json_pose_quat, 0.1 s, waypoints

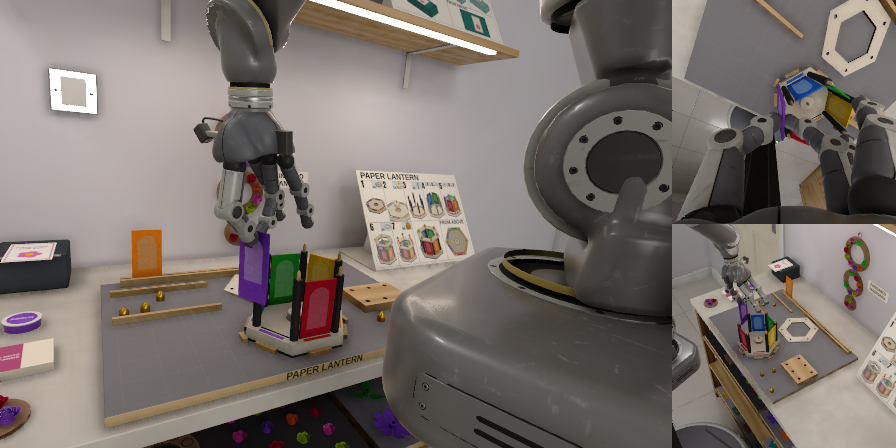R 474 3 205, 3 -13 -99, 15 -98 13, 0, tips 0 -13 175, 30 97 176, 0 8 177, -30 96 176. Base. Camera 38 386 351, 58 -78 -21, -78 -61 10
{"arm": {"position": [0.474, 0.003, 0.205], "rotation": [0.067, 0.995, 0.077, 0.008], "gripper": 0.000, "thumb": [0.000, -0.013, 0.175], "index": [0.030, 0.097, 0.176], "middle": [0.000, 0.008, 0.177], "ring": [-0.030, 0.096, 0.176]}, "base": [0.000, 0.000, 0.000]}

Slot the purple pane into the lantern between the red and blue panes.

{"arm": {"position": [0.445, -0.011, 0.165], "rotation": [0.067, 0.995, 0.078, 0.003], "thumb": [0.000, -0.007, 0.172], "index": [0.030, 0.099, 0.175], "middle": [0.000, -0.003, 0.172]}, "base": [0.000, 0.000, -0.001]}
